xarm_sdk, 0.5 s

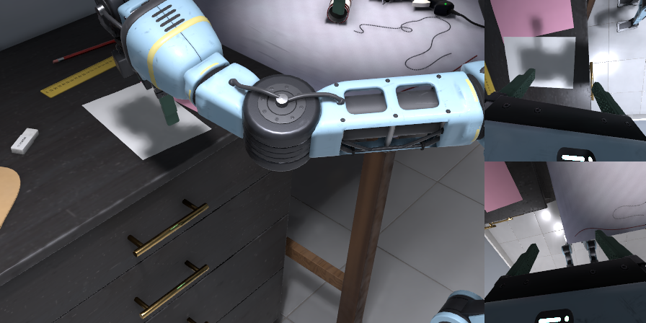R 496 45 220, 0 0 -100, 0 -100 0, 110. L 612 440 136, 5 -28 -96, -93 33 -15, 110. Camera -150 1082 780, 52 -59 -62, -74 -68 2
right.set_servo_cartesian([496.5, 44.7, 219.7, -180.0, -0.1, 0.0])
right.set_gripper_position(850)
left.set_servo_cartesian([611.8, 440.0, 136.5, -171.1, -14.2, -111.5])
left.set_gripper_position(850)

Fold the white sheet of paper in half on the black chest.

right.set_servo_cartesian([496.7, 44.7, 219.5, -180.0, -0.1, 0.0])
left.set_servo_cartesian([659.6, 401.7, 161.3, -179.2, -5.5, -101.9])
